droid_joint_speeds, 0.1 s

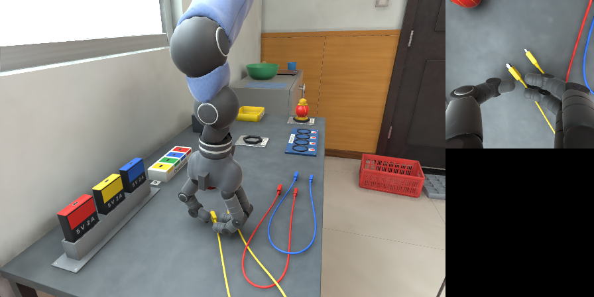R joints 83 14 -121 102 -64 -19 5, 642 -4 12, 10 -8 -99, -98 14 -11, 15, tips 0 -20 158, 15 18 160, -15 18 160. Torso joints 864. Base. Camera 456 441 397, 31 -86 -40, -95 -32 -3

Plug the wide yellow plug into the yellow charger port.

[-0.03, -0.01, -0.01, -0.04, 0.02, -0.01, -0.03, 0.90, 0.000, 0.000, 0.000, 0.000, 0.000, 0.000, 0.000, 0.000, 0.000, 0.000, 0.000, 0.000, 0.00]
